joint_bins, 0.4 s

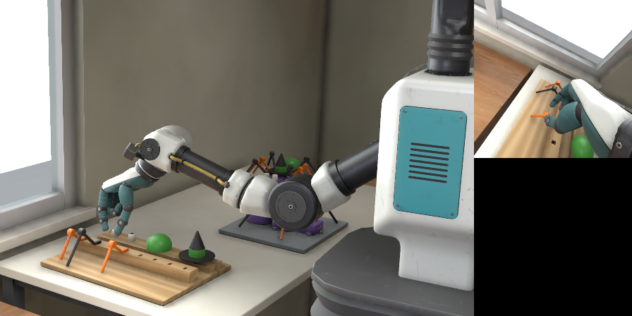R joints 48 -7 62 1 -69 15, 689 -131 106, 3 25 -97, 99 -12 0, 9, tips 15 30 124, 15 64 125, 6 43 74, -10 40 66, -21 39 59. Torso joints 400. Base. Camera -240 1175 663, 43 -87 -24, -89 -45 3

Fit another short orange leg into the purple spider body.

124 129 116 129 145 127 24 128 128 128 128 128 128 128 128 128 128 128 128 128 128 128 128 128 128 128
